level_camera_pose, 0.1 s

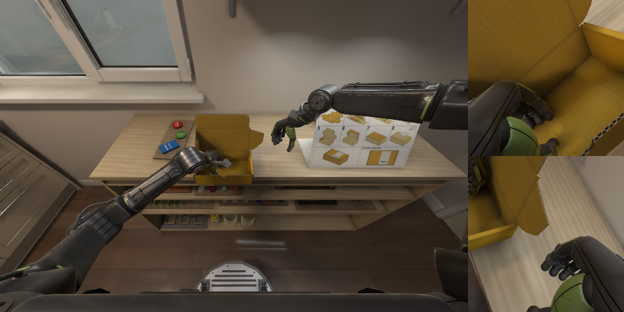R 189 430 436, 6 98 -21, -56 21 80, 50, tips 15 14 125, 21 79 125, 4 79 125, -13 80 122, -27 82 109. L -70 540 396, 11 99 2, -19 4 -98, 25, tips 14 -29 123, 21 -68 125, 4 -71 124, -12 -70 121, -27 -73 109. Base. Head 0 49. Camera 1407, 0 75 66, 100 0 0
R547607359506598479444521580050t500500500i500500500m500500500r500500500l500500500 L482635349511599502481504402025t500500500i500500500m500500500r500500500l500500500 B500500500 E500500

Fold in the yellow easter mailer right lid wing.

R545609367499595470453526584050i500499500 L482640348511599499481501402026t501502501m500501501r500499500
